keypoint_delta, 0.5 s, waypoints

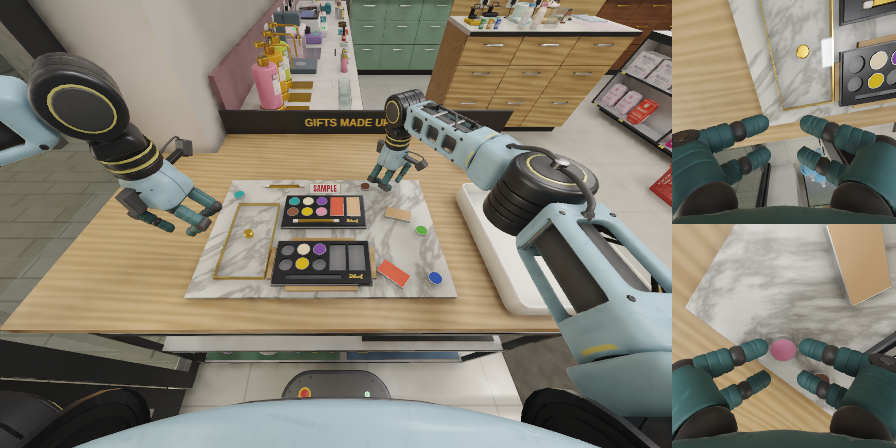R 152 453 498, 1 100 0, -71 1 -71, 26, tips 19 -21 110, 19 21 110, -19 21 109, -19 -21 109. L -261 324 244, 0 100 0, 98 0 -20, 26, tips 19 21 109, 19 -21 109, -19 -21 109, -19 21 109. Base. Head 0 52. Camera 481, 0 79 61, 100 0 0

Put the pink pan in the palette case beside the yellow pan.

R500519501486501486512500512t500510500i500490500m500490500r500510500 L500500500495500501504500499t500500500i500500500m500500500r500500500
